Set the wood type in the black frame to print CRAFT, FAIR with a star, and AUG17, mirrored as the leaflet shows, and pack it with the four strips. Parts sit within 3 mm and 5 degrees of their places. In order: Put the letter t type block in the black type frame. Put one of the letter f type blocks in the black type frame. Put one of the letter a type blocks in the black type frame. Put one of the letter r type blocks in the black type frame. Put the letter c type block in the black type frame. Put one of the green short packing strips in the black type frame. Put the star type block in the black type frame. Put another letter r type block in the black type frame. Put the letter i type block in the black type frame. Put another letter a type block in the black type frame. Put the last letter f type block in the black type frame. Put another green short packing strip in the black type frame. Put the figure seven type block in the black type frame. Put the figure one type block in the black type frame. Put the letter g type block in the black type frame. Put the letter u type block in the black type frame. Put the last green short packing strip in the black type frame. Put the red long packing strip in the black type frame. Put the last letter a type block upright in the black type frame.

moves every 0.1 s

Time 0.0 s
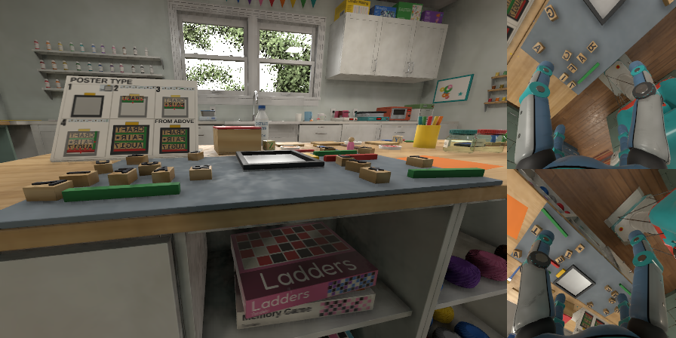C515 R566447311500600500402500481126t500427623i572500623m500572623r428500623e617422268 L463446323500600500598500521126t500573623i573500623m500427623r427500623e436413259 E488514

R500499499 L500499499
E500510
E500535
E500567
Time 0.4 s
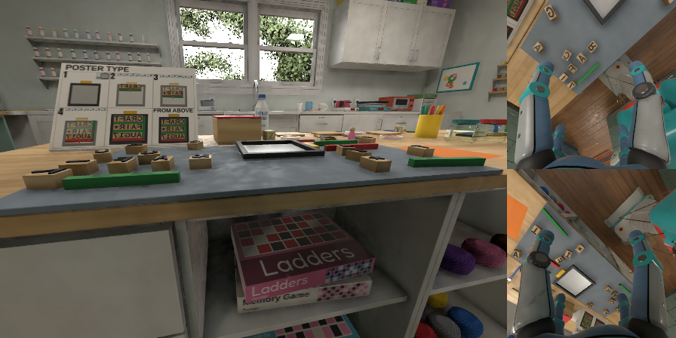C517 R566450311500600500402500480126t500427623i572500623m500572623r428500623e617424269 L463448323500600500598500521126t500573623i573500623m500427623r427500623e436415260 E488519

E500592
E500599
E500585
E500554
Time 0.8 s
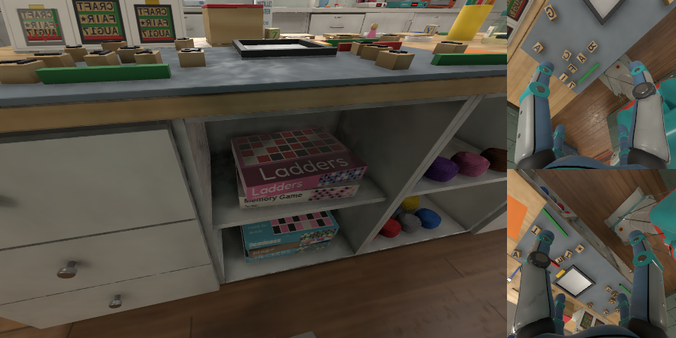C539 R567436313500600500402500481126t500427623i572500623m500572623r428500623e618410271 L464434326500600500598500520126t500573623i573500623m500427623r427500623e437401262 E488542

hold
hold
hold
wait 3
R500498499 L500498499
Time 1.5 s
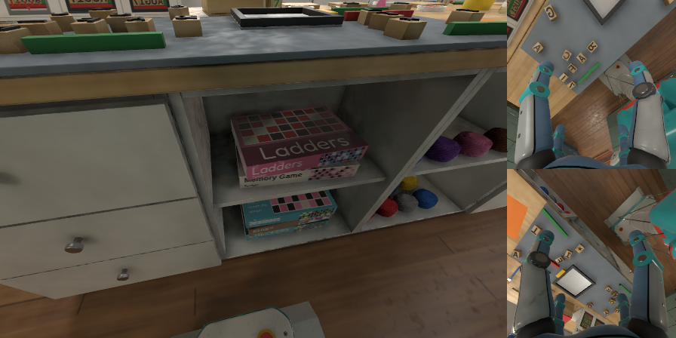C545 R567436312500600500402500481126t500427623i572500623m500572623r428500623e618410269 L464434324500600500598500520126t500573623i573500623m500427623r427500623e437401261 E488545

R500495499 L500495499e497499502
R500490498e502498505 L501489498e494496503
R500485498e503495507 L500484498e493492504
R501481499e502489505 L500480499e494488504
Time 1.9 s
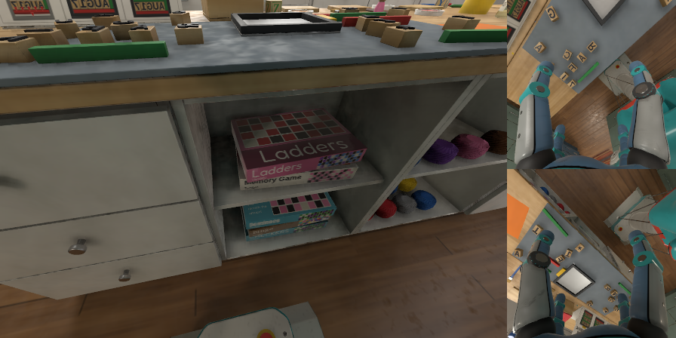C545 R566434313500600500402500481126t500427623i572500623m500572623r428500623e617410272 L463431326500600500598500520126t500573623i573500623m500427623r427500623e434401264 E488545

R501476499501500500500e501484504 L500476498e497486504
R500472498e499483504 L500472498e501486504
R500473498e498482504 L501474499e502486503
R500476499e499481502 L501476500501500500500e502485502
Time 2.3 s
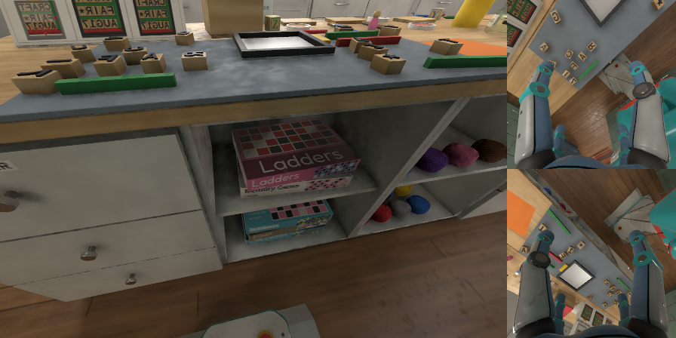C545 R566427316500600501402500481126t500427623i572500623m500572623r428500623e617407278 L463425329500600500598500520126t500573623i573500623m500427623r427500623e434399269 E488545

R500479500e499482501 L500479499e501485501
R500481499e500484502 L500481499500500500500e501486501
R500480499e500484502 L500480500e502485502
R500479499e499482502 L501478499e503485502
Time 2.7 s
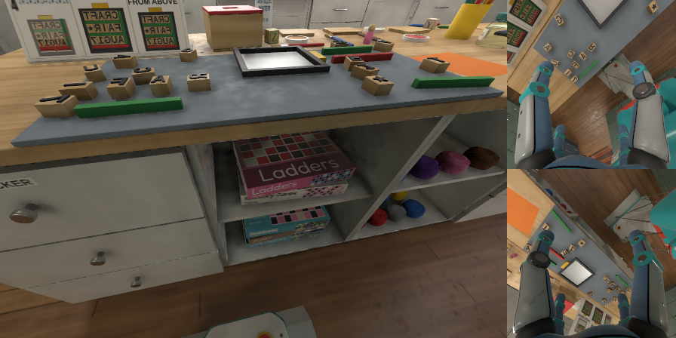C545 R565431316500600501402500481126t500427623i572500623m500572623r428500623e616412278 L463429329500600500598500520126t500573623i573500623m500427623r427500623e435405269 E488545

R500479499e500483502 L500479499e502485501
R500479499e500483502 L500480499e502484501
R500481500e500483501 L500481500e501484501
R500480500e500483501 L500480500e502484501
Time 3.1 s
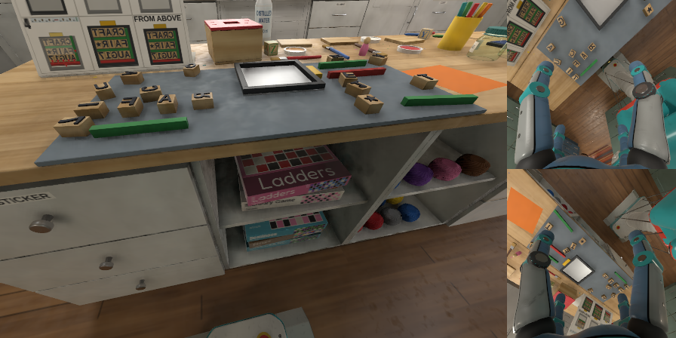C545 R564432318500600501402500481126t500427623i572500623m500572623r428500623e615414281 L461430330500600500598500521126t500573623i573500623m500427623r427500623e434407271 E488545

R500479499e500483501 L500480499e502484502
R500480499e500482501 L500480499e501485502
R500481499e500482500 L500480499e502485502
R500481500e500482500 L500481499e503485501
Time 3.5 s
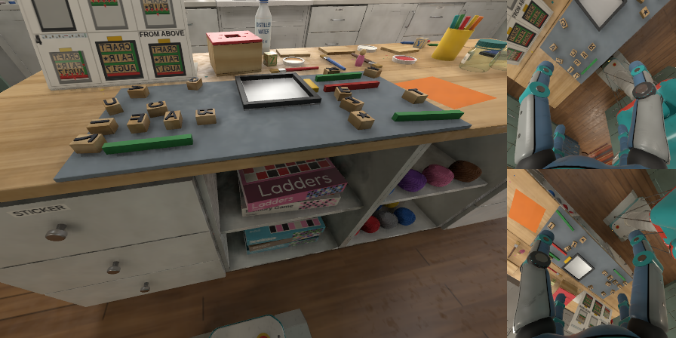C546 R563429316500600501402500481126t500427623i572500623m500572623r428500623e614412278 L460427328500600500598500521126t500573623i573500623m500427623r427500623e434407269 E488545

R500482500e500482500 L501482499e502485501
R500482499e500482500 L500482500500500500500e501485502
R500483499499500500500e501482500 L500483500e498485502
R500487500e502484500 L500487500e494485502
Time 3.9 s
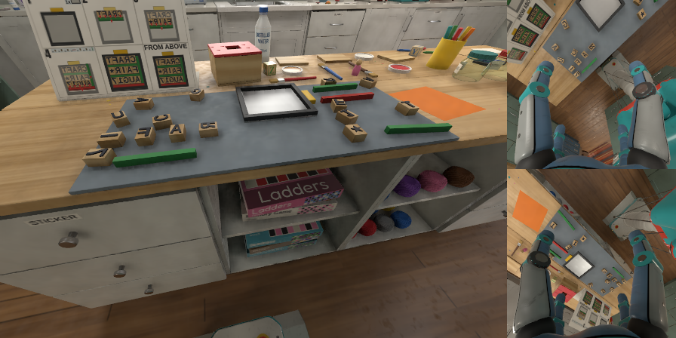C546 R563434312500600500402500481126t500427623i572500623m500572623r428500623e614416275 L460433324500600500598500521126t500573623i573500623m500427623r427500623e435413266 E488545

R500493500e502491500 L500493499e494491502
L500497499e498499502
R501498499 Le500501501
hold
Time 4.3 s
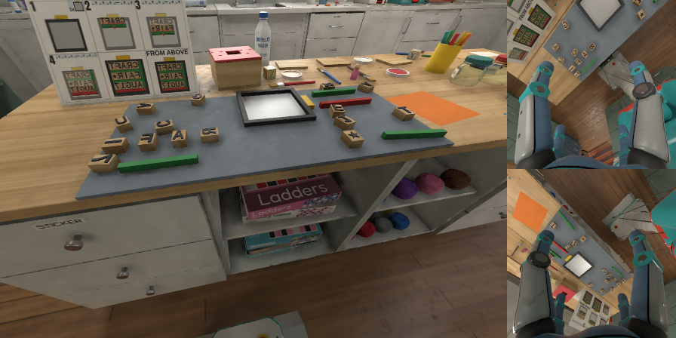C546 R566435314500600500402500480126t500427623i572500623m500572623r428500623e617416277 L463433326500600500598500521126t500573623i573500623m500427623r427500623e436413268 E488545

hold
hold
Rt500489494i497500500m500497500r503500500
Rt500478485i483500504m500483504r517500504
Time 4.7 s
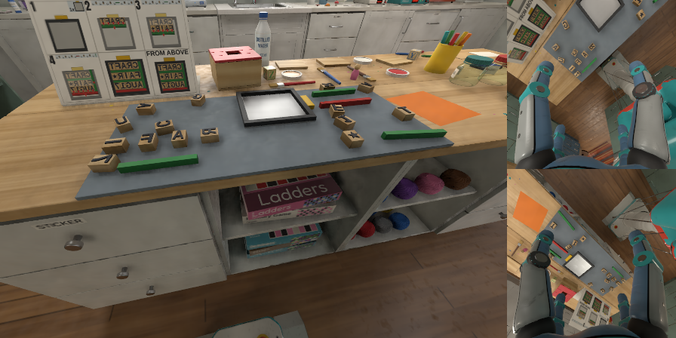C546 R566435314500600500402500480126t500425622i572500623m500572623r428500623e617416277 L463433326500600500598500521126t500573623i573500623m500427623r427500623e436413268 E488545

Rt500477483i478500505m500478505r522500505
Ri478500504m500478504r522500504
Rt500493494i481500501m500478501r519500501
Ri486500500m500478500r514500500
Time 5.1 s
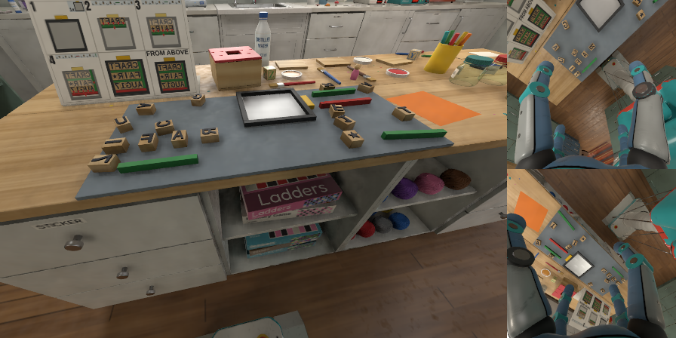C546 R566435314500600500402500480126t500403606i548500628m500547628r452500628e617416277 L463433326500600500598500521126t500573623i573500623m500427623r427500623e436413268 E488545

Ri489500499m500478498r511500499
Ri491500498m500479496r509500498
Ri493500498m500479495r507500498
Ri494500497m500480493r506500497
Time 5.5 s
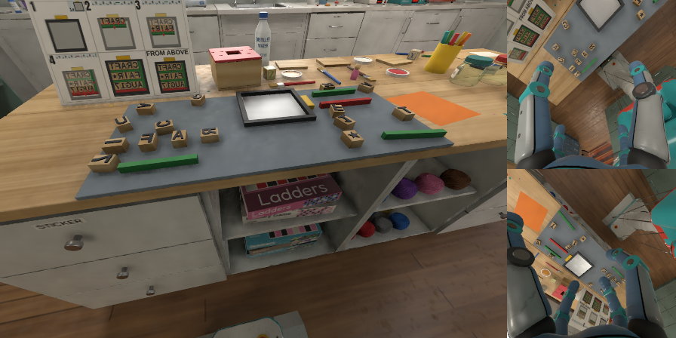C546 R566435314500600500402500480107t500402605i536500626m500522625r464500626e617416277 L463433326500600500598500521126t500573623i573500623m500427623r427500623e436413268 E488545

Ri494500497m500481491r506500497
Rm500482490
Rm500483489
Rm500484487
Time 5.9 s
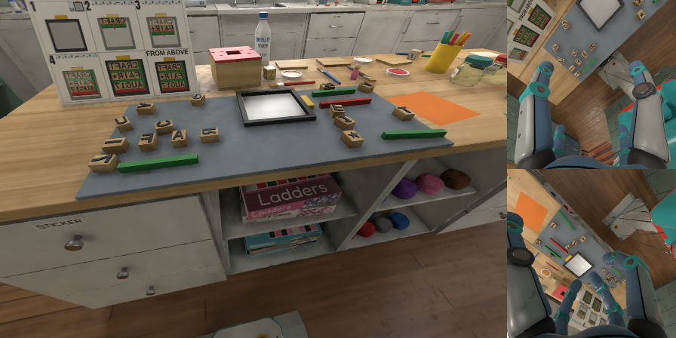C546 R566435314500600500402500480085t500402605i530500623m500500614r470500623e617416277 L463433326500600500598500521126t500573623i573500623m500427623r427500623e436413268 E488545

R500498498m500486486
R500497498m500487485
Rm500491487
Rm500494489
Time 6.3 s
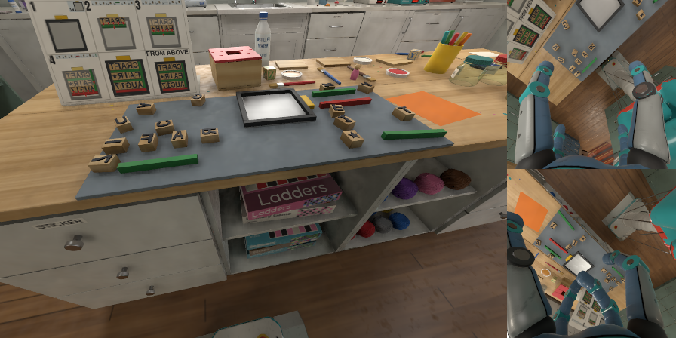C546 R566435314500600500402500480070t500402605i530500623m500485598r470500623e617416277 L463433326500600500598500521126t500573623i573500623m500427623r427500623e436413268 E488545

Rm500497491
Rm500499492
Rm500500493 B500500503
Rm500500493 B501500513
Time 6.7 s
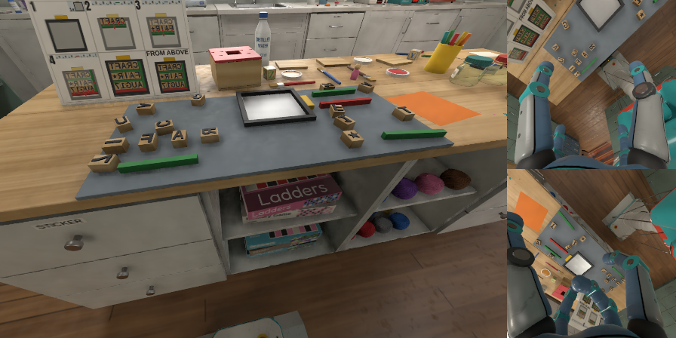C546 R566435314500600500402500480067t500402605i530500623m500482587r470500623e617416277 L463433326500600500598500521126t500573623i573500623m500427623r427500623e436413268 E488545

Rm500500493 B502500529
Rm500501494 L499499499 B503501544
R499499500 B504502555
B504504563
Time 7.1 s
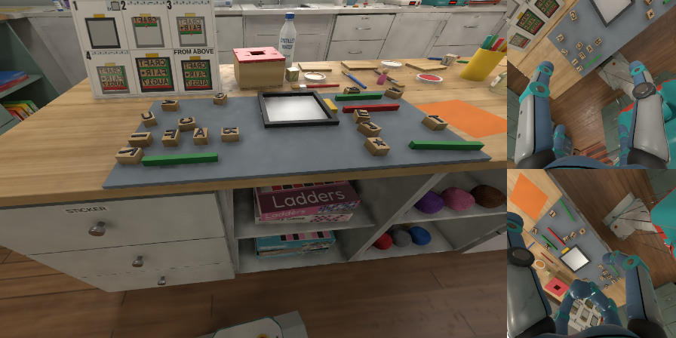C545 R562436317500600500402500478068t500402605i530500623m500483580r470500623e613417281 L459434327500600500597500523126t500573623i573500623m500427623r427500623e432414269 E488545

R499499501m500500499 L499499500499500500500 B504505567
B505508568
B505510564
B505512557
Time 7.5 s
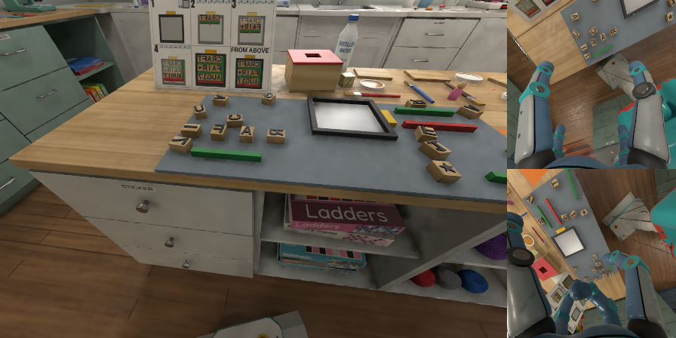C545 R562437317500600500403500478068t500402605i530500623m500483579r470500623e614418281 L459435326500600499597500524126t500573623i573500623m500427623r427500623e434415267 E488545

B505515550
R501499498 B504517541
B504519529
B504520522
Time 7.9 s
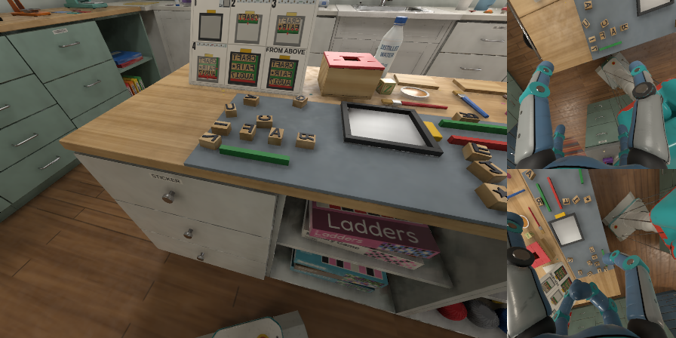C545 R564436316500600500402500479068t500402605i530500623m500483579r470500623e616418280 L461435326500600499597500523126t500573623i573500623m500427623r427500623e436414268 E488545

hold
hold
L502498498
hold
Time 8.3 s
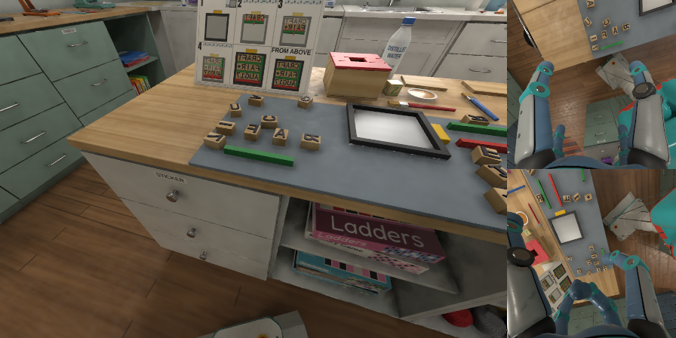C545 R566436315500600500402500480068t500402605i530500623m500483579r470500623e617418279 L463435327500600500598500522126t500573623i573500623m500427623r427500623e436415269 E488545

R500499499
hold
hold
hold
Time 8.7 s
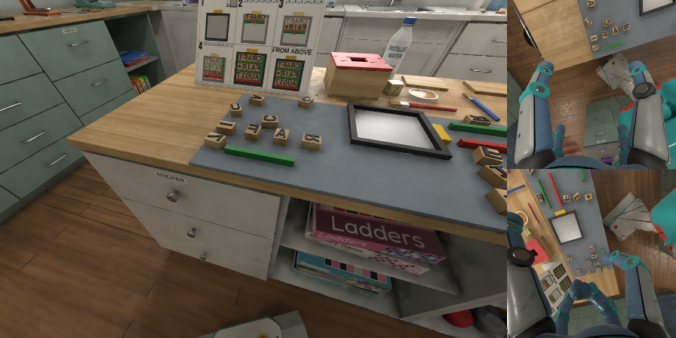C545 R568435314500600500402500479068t500402605i530500623m500483579r470500623e620416278 L465433325500600499597500522126t500573623i573500623m500427623r427500623e439413267 E488545

hold
hold
B500500500 E493500
E470500
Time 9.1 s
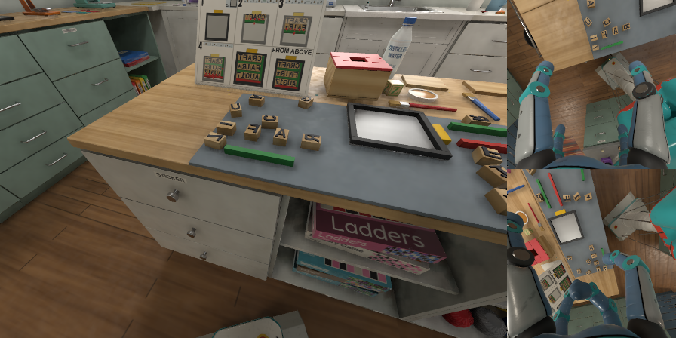C545 R568435315500600500402500479068t500402605i530500623m500483579r470500623e620416278 L465434325500600499597500522126t500573623i573500623m500427623r427500623e439413266 E488545

E439500
R501499499 L502499499 E412500
R501499500 E401500
E412500
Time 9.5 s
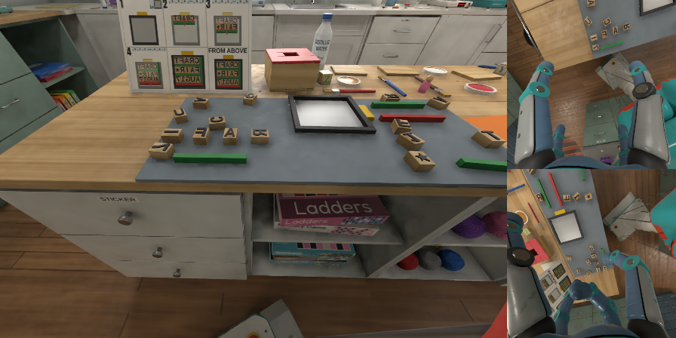C545 R540436330500600500410500455068t500402605i530500623m500483579r470500623e599417307 L437434315500600499589500546126t500573623i573500623m500427623r427500623e427414252 E470545

R502498498 L501498499 E442500
hold
R501499499
R500499499 L500498499
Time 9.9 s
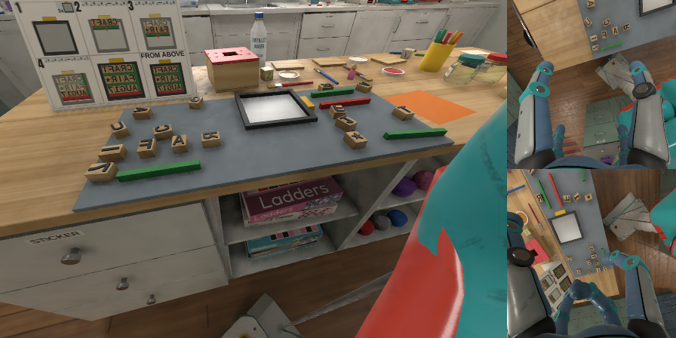C545 R516435336500600500425500434068t500402605i530500623m500483579r470500623e579416329 L420433296500600500574500567126t500573623i573500623m500427623r427500623e427413232 E458545

L500498498
R500498499
hold
R500499500 L500499499
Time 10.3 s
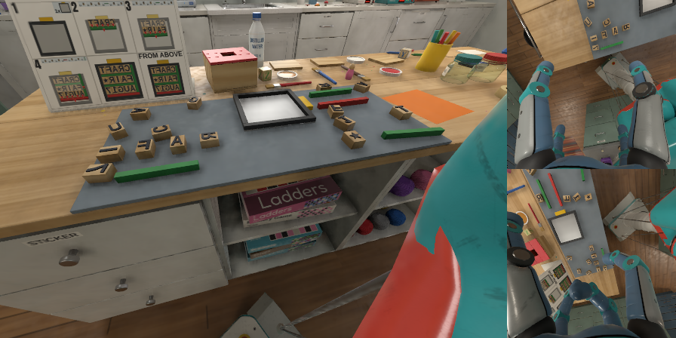C545 R515435336500600500425500434068t500402605i530500623m500483579r470500623e578416330 L420433295500600500574500568126t500573623i573500623m500427623r427500623e426413231 E458545

R502503500
R506508501500501500500
R516519506500503500500 L501498499
R526532510500504500500
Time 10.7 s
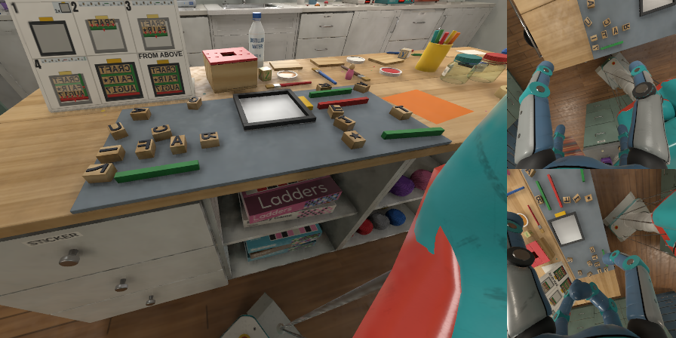C545 R518440338500600500424500435068t500402605i530500623m500483579r470500623e582419330 L420433295500600500574500568126t500573623i573500623m500427623r427500623e426413231 E458545

R533540512500505500500
R536544513500506500500
R536546513500506500500
R536546513500506500500
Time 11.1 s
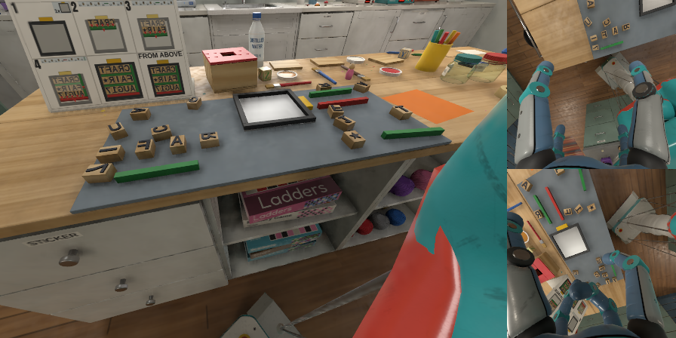C545 R533459343500600500419500442068t500402605i530500623m500483579r470500623e599430328 L420433295500600500574500568126t500573623i573500623m500427623r427500623e426413231 E458545

R536546514500506500500
R536546514500506500500
R535546514500506500500
R535546514501506500500
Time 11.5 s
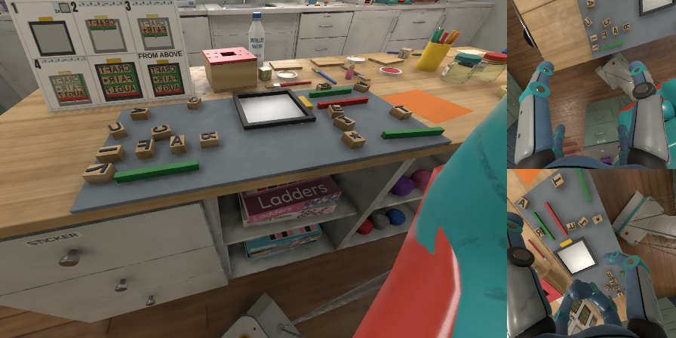C545 R548481350500600499414500450068t500402605i530500623m500483579r470500623e613439320 L420433295500600500574500568126t500573623i573500623m500427623r427500623e426413231 E458545

R536546513501506500500
R536546513500506500500e518513482
R535546514500506500500
R535546514501506500500
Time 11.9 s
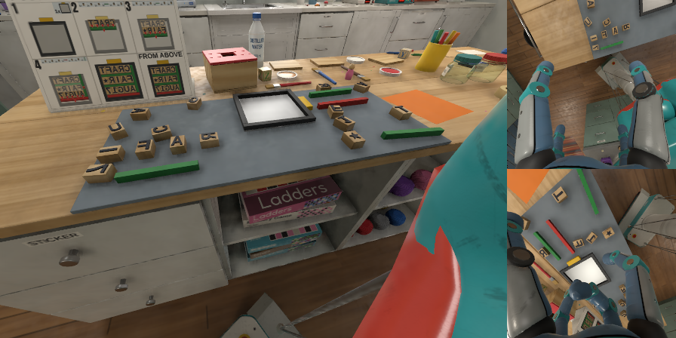C545 R563503354500600500409500458068t500402605i530500623m500483579r470500623e620445309 L418434294500600500574500567126t500573623i573500623m500427623r427500623e424414230 E458545

R536546514501506500500
R535545514500506500500
R535546514500506500500
R535546514501506500500e498502504
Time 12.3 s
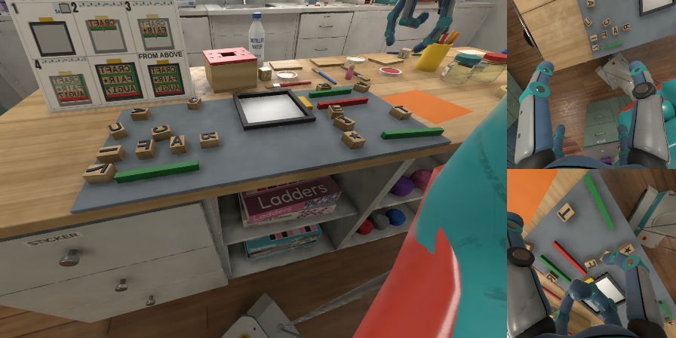C545 R579524360500600499406500467068t500402605i530500623m500483579r470500623e621446307 L418434294500600500574500567126t500573623i573500623m500427623r427500623e424414230 E458545

R536546514501506500500e493501511
R535546514500506500500e487497518
R533543513500506500500e483499523
R529538512501505500500
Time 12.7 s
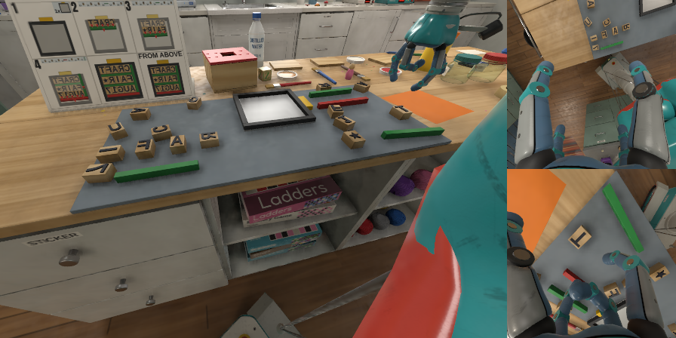C545 R595544369500600499403500475068t500402605i530500623m500483579r470500623e617445317 L420433295500600500574500568126t500573623i573500623m500427623r427500623e426413231 E458545

R520526508501504500500
R511513504
R505505501
hold
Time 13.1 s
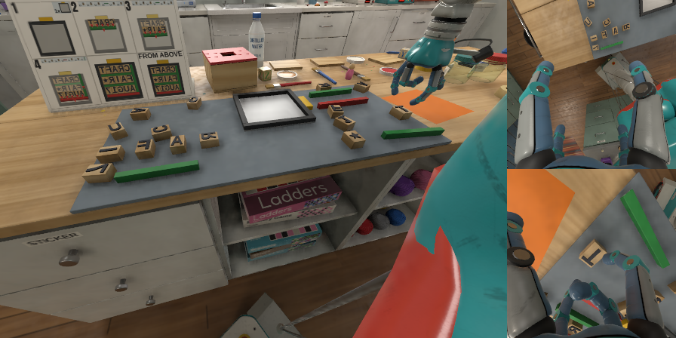C545 R602552371500600500402500478068t500402605i530500623m500483579r470500623e613446322 L420433295500600500574500568126t500573623i573500623m500427623r427500623e426413231 E458545

hold
hold
hold
hold
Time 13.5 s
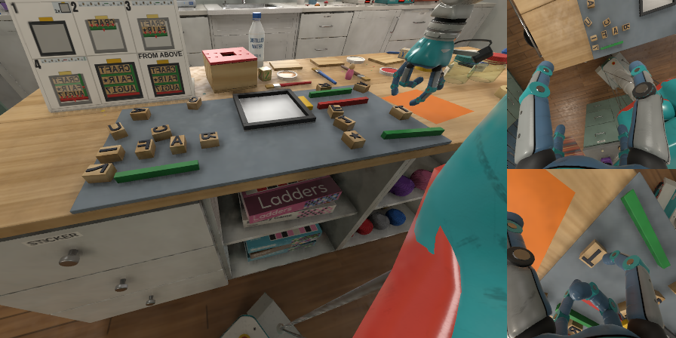C545 R602552371500600500402500478068t500402605i530500623m500483579r470500623e613446322 L420433295500600500574500568126t500573623i573500623m500427623r427500623e426413231 E458545

hold
R499499500
hold
hold
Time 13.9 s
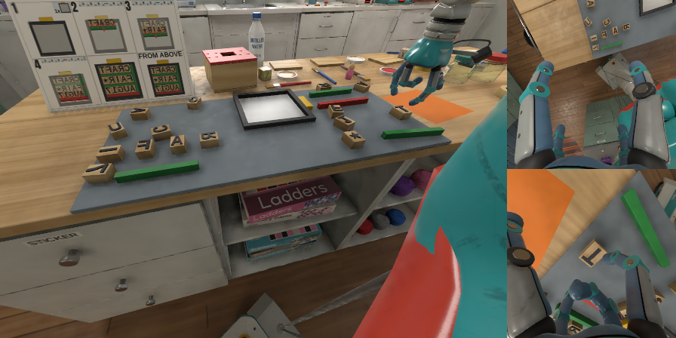C545 R601552371500600500402500478068t500402605i530500623m500483579r470500623e613446323 L420433295500600500574500568126t500573623i573500623m500427623r427500623e426413231 E458545

R500498499
hold
hold
R502500498
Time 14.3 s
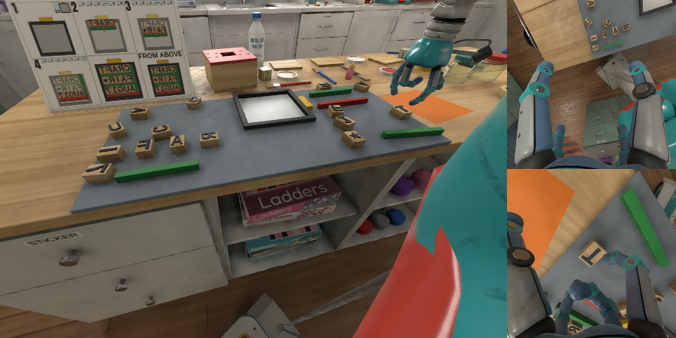C545 R601552371500600500402500478068t500402605i530500623m500483579r470500623e613446322 L420433295500600500574500568126t500573623i573500623m500427623r427500623e426413231 E458545

R504502497500499500500
R505507496500498500500
R505512495500498500500
R504514496
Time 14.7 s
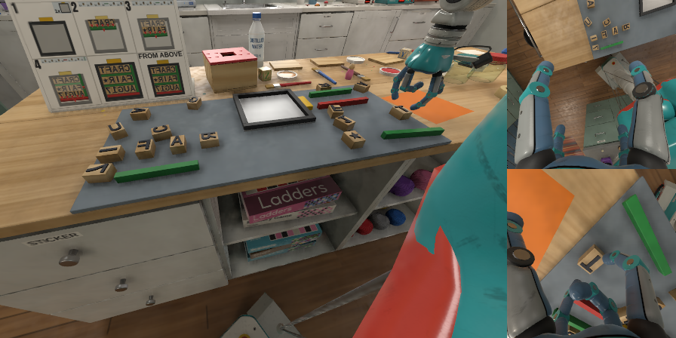C545 R603555370500600500403500476068t500402605i530500623m500483579r470500623e613447323 L420433295500600500574500568126t500573623i573500623m500427623r427500623e426413231 E458545

R502513498
R501509500e498507505
R501504500
hold
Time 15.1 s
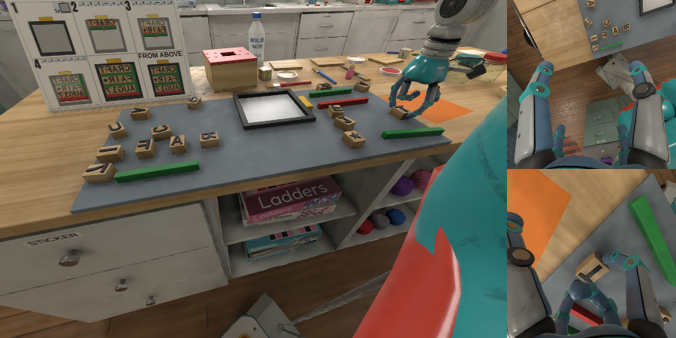C545 R604560369500600500403500476068t500402605i530500623m500483579r470500623e612450325 L420433295500600500574500568126t500573623i573500623m500427623r427500623e426413231 E458545

R499499500
hold
hold
Ri493500500r507500500
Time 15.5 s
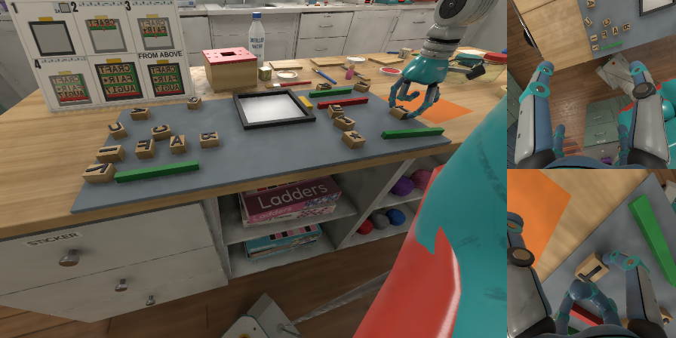C545 R603560369500600500403500476068t500402605i530500623m500483579r470500623e611450326 L420433295500600500574500568126t500573623i573500623m500427623r427500623e426413231 E458545

Ri492500500r511500500
Rr511500500
Ri494500499r510500499
Ri490500498r513500497
Ri486500497r514500497
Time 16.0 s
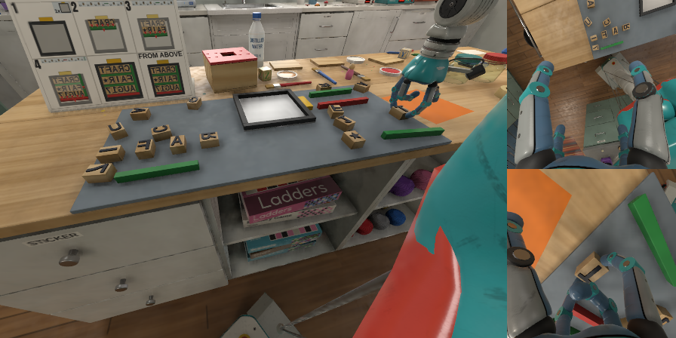C545 R603560370500600500403500476068t500402605i526500624m500483579r477500625e611450326 L420433295500600500574500568126t500573623i573500623m500427623r427500623e426413231 E458545

Ri484500496
Ri482500494
Ri481500492
Ri481500492
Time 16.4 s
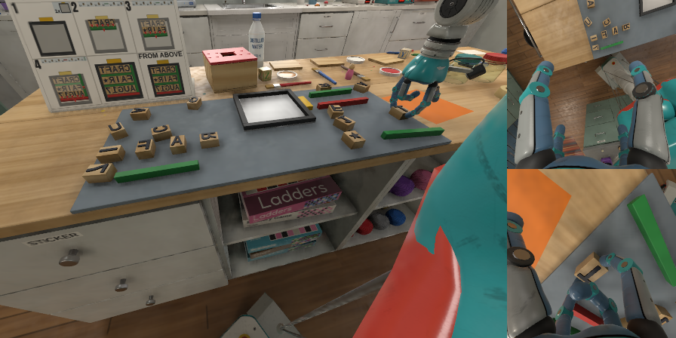C545 R603560370500600500403500476068t500402605i524500625m500483579r476500626e612449325 L420433295500600500574500568126t500573623i573500623m500427623r427500623e426413231 E458545

hold
hold
R500495500
R500489500
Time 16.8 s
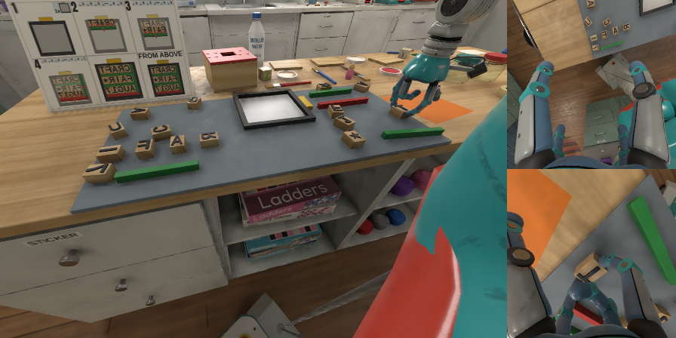C545 R603559369500600500403500475068t500402605i523500624m500483579r474500627e612449325 L420433295500600500574500568126t500573623i573500623m500427623r427500623e426413231 E458545

R500481500
R500476500500498500500
R496481501500492500500
R491491503500484500500
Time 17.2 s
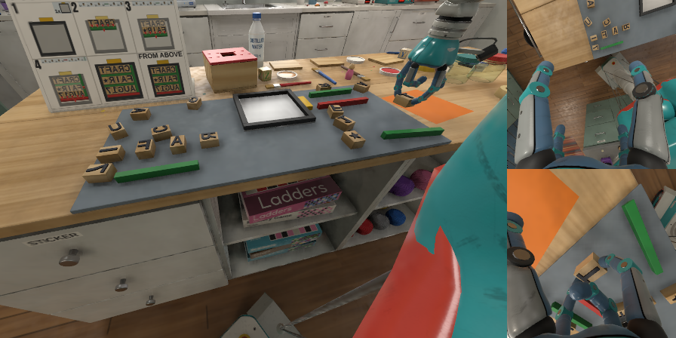C545 R602551370500600500405500467068t500402605i523500624m500483579r474500627e615446321 L420433295500600500574500568126t500573623i573500623m500427623r427500623e426413231 E458545

R484497505500474500500
R479498507501464500500
R477499508501459500500
R476499508500458501500
